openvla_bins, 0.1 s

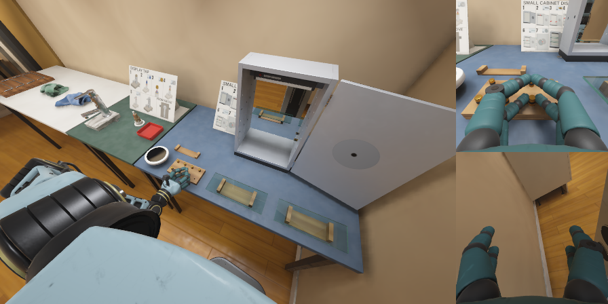R 144 795 453, -25 93 -27, -77 -3 63, 112, tips 19 -66 131, 19 66 131, -19 66 131, -19 -66 131. L -207 99 742, 42 -56 71, 91 32 -28, 0, tips 19 5 131, 19 -8 131, -19 -12 132, -19 12 131. Base. Camera 1479, 0 -65 -76

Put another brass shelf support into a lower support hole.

128 128 128 128 128 128 255 128 128 128 128 128 128 128 128 128 128 128 128 128 126 125 128 128 128 0 128 128 128 128 128 128 128 128 128 128 128 128 128 128 128
